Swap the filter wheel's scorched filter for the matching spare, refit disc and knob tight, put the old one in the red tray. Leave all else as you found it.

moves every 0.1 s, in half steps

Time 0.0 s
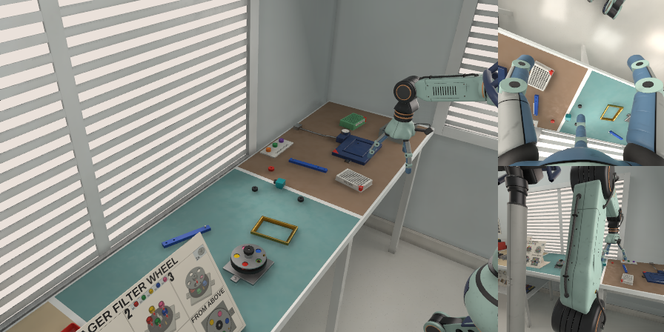C532 R632695574500600501432500427142t500418647i571541647m429541647e693616514

hold
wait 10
B501503500
B502506500
B502508500
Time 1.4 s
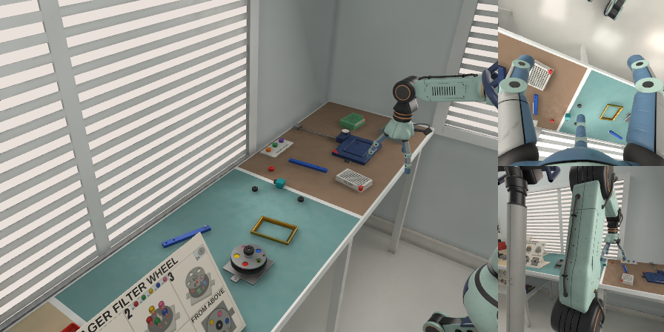C532 R631695573500600501432500427142t500418647i571541647m429541647e692616513

B503511500
B504513500
B505516500
B505519500
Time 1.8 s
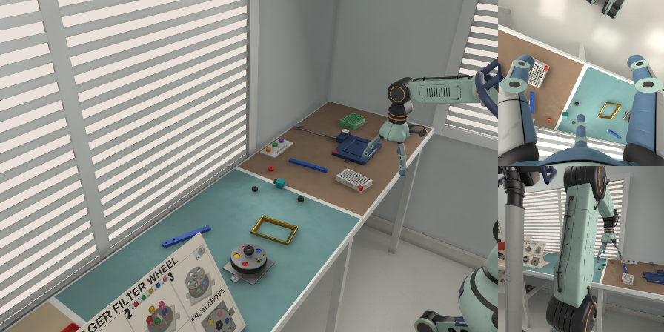C532 R625695570500600501432500427142t500418647i571541647m429541647e687616510

B506521500
B506523500
B507525500
B508527500
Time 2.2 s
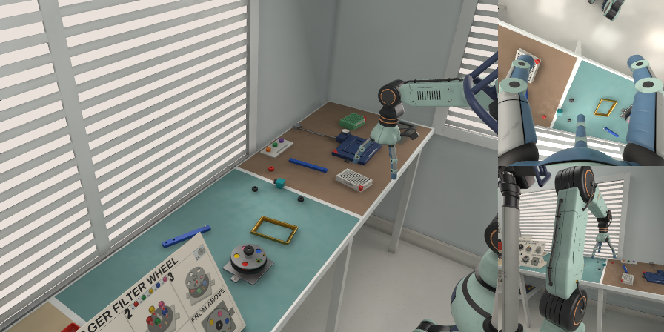C532 R616695564500600501432500427142t500418647i571541647m429541647e678616505

B509529500
B509531500
B509533500
B509534500
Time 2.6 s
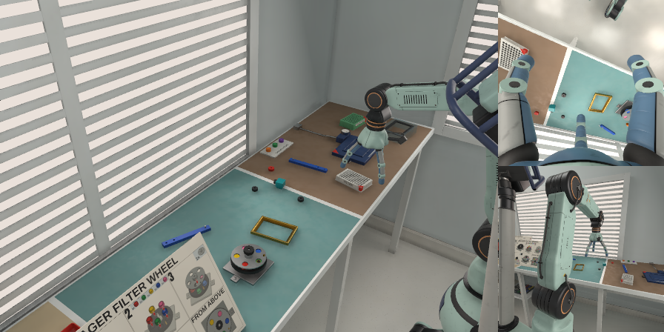C532 R604695557500600501432500427142t500418647i571541647m429541647e667616498

B510536500
B511537500
B511538500
B511538500
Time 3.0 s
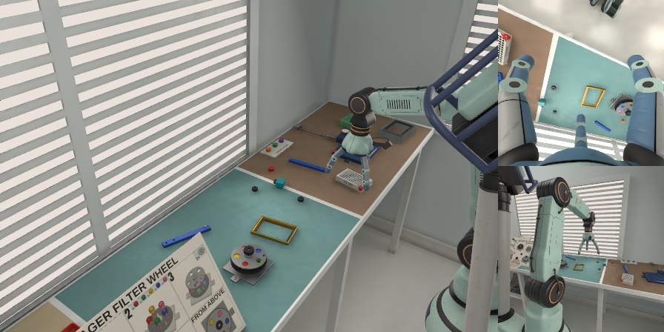C532 R589695548500600501432500427142t500418647i571541647m429541647e652616489

B511539500
B511540500
B512540500
B512541500
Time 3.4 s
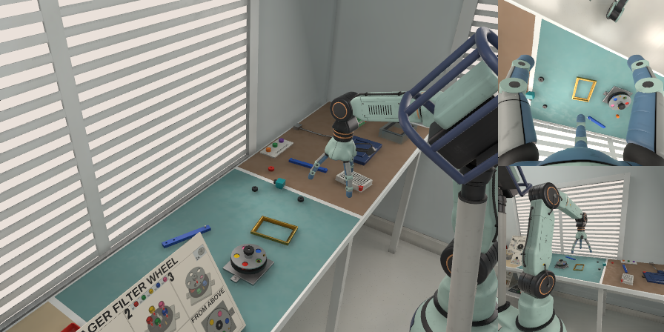C532 R576695540500600501432500427142t500418647i571541647m429541647e637616480

B512540500
B511541499
B511540499
B511539500
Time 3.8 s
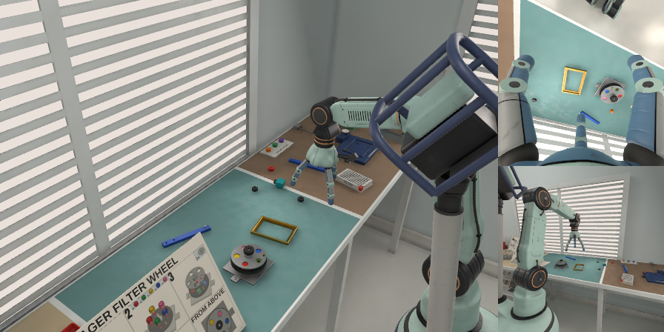C532 R559695529500600501432500427142t500418647i571541647m429541647e622616470

B511538500
B511537500
B511537500
B510535500
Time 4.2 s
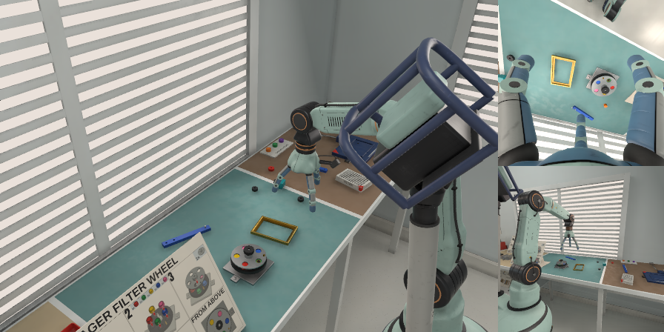C532 R546695522500600501432500427142t500418647i571541647m429541647e607616462

B509533500
B509532500
B509530500
B508528500
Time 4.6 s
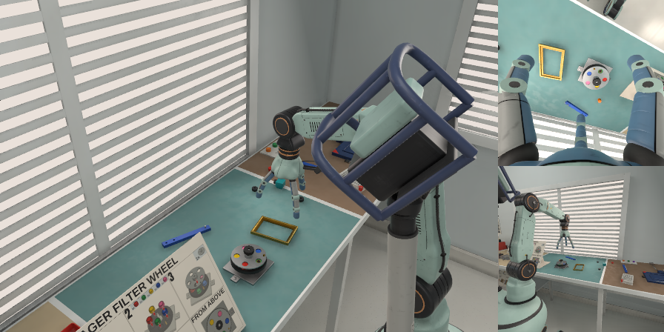C532 R532695513500600501432500427142t500418647i571541647m429541647e595616454

B507526500
B507525500
B506522500
B506520500
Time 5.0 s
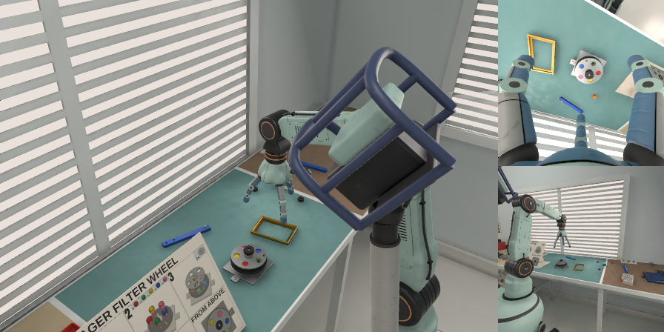C532 R523695508500600501432500427142t500418647i571541647m429541647e585616448

B505517500
B504514500
B503512500
B503510500
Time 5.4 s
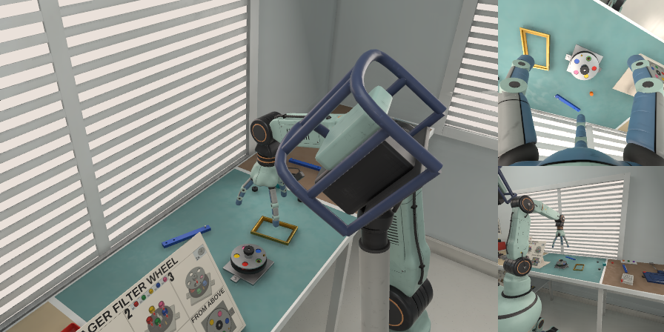C532 R519695505500600501432500427142t500418647i571541647m429541647e580616445

B502507500
B501504500
hold
hold
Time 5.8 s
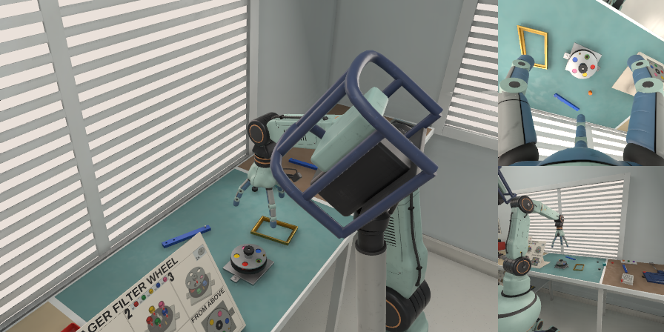C532 R517695504500600501432500427142t500418647i571541647m429541647e578616444

hold
hold
R500500500500504500500t500501500i499500500m501500500
R498506500500522500500t500512500i490494500m510494500
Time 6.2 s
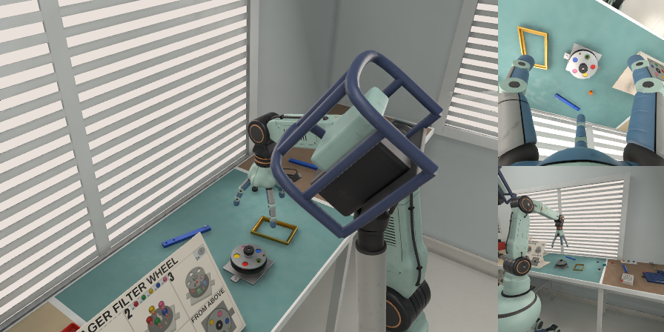C532 R517695504500600501430500429142t500419647i570540647m430540647e578616444

R496512501498546500500
R494518501498572500500t500510499i491495499m509495499
R492524503500592498500t500507499i491495499m509495499
R492526501500602498500t500506500i490495500m510495500
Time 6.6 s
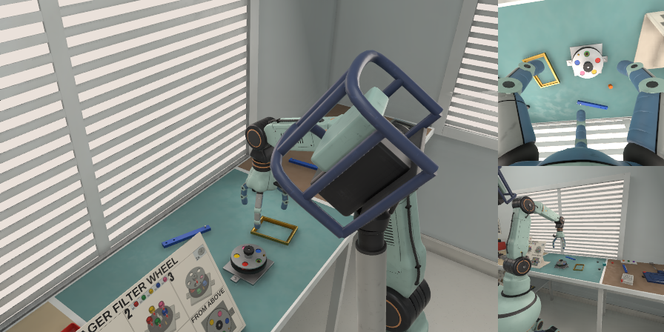C532 R515699504500600500402500478115t500433646i556533646m444533646e576616445

R492526501500604500500t500506500i490494500m510494500
R492526501500606500500t500506500i489494500m511494500
R492526503500604500500t500507500i490494500m510494500
R490526503500604500500t500508500i490494500m510494500
